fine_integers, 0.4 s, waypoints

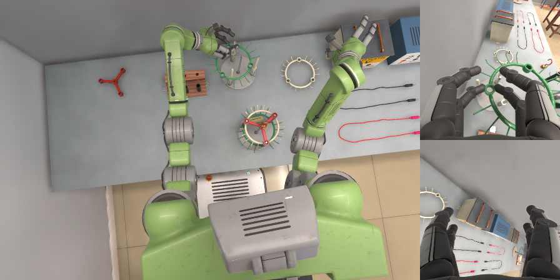R 560 -412 399, 67 -42 -62, 34 -57 75, 126, tips 18 -74 147, 18 74 147, -18 74 147, -18 -74 147. L 652 -35 269, 10 -81 -58, -98 -18 8, 32, tips 18 24 147, 18 -24 147, -18 -15 144, -18 16 145. Base. Camera 178 79 1345, 11 1 -99, -12 -99 -2
55954,-41212,39931,21891,8049,6931,12610,1843,-7386,14666,1842,7371,14671,-1842,7371,14671,-1842,-7368,14672,65155,-3458,26857,18265,-14609,8553,3203,1842,2419,14699,1842,-2384,14673,-1842,-1501,14418,-1842,1600,14490,0,0,0

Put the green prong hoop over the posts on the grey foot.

56257,-41797,39564,21935,8052,6914,12610,1843,-7381,14669,1842,7362,14675,-1842,7362,14675,-1842,-7362,14675,65410,-3991,26698,18289,-14605,8485,3195,1842,2420,14696,1842,-2393,14668,-1842,195,13685,-1842,-181,13702,28,-48,-6
